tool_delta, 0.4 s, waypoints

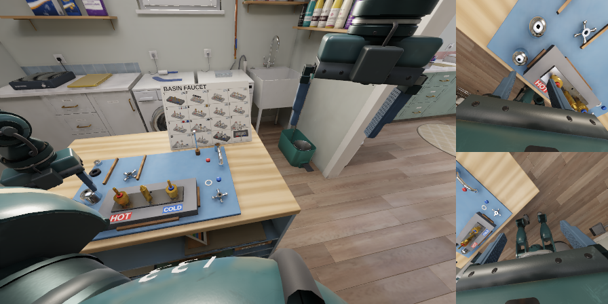R 180 135 232, 0 100 0, 94 0 -33, 110. L -404 350 231, 0 100 0, 74 0 67, 63. Base. Camera 492, 0 66 76, 100 0 0

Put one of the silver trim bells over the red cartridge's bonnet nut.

R500500500 L511464541500500434500 B499500500
